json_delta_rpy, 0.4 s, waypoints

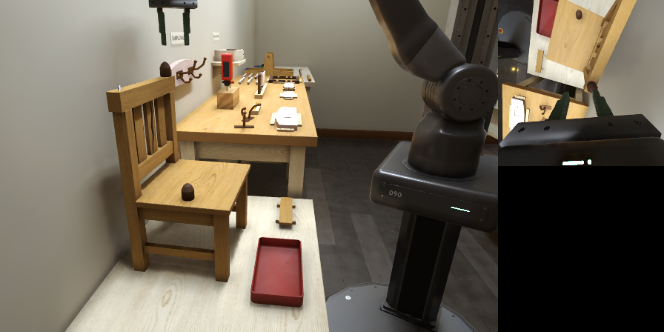R 296 -615 511, 0 0 -100, 76 -65 0, 44. Base. Camera 942 35 531, -78 -51 -37, -55 83 1

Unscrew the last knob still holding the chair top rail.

{"arm": {"position": {"x": 13.7, "y": -26.5, "z": -41.9}, "rotation": {"roll": -0.1, "pitch": 0.2, "yaw": -22.0}}, "base": {"forward": 0.1, "left": 0.1, "turn_left": 0.0}}
